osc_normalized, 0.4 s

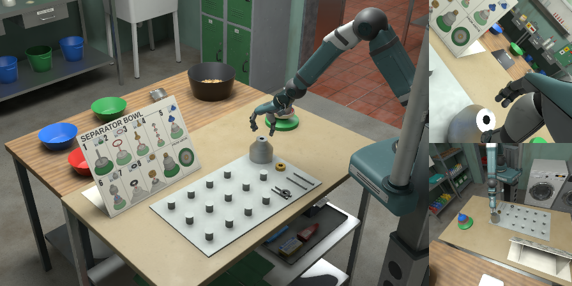R 523 290 138, 0 0 -100, 86 51 0, 55, tips 15 12 125, 24 81 126, 6 82 126. Base. Camera -883 1121 1158, 76 -34 -55, -41 -91 0

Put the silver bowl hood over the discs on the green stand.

[0.008, 0.002, -0.069, 0.000, 0.000, 0.000, -0.14, 0.000, 0.000, 0.000, 0.000, 0.000, 0.000, 0.000, 0.000, 0.000, 0.000, 0.000, 0.000]
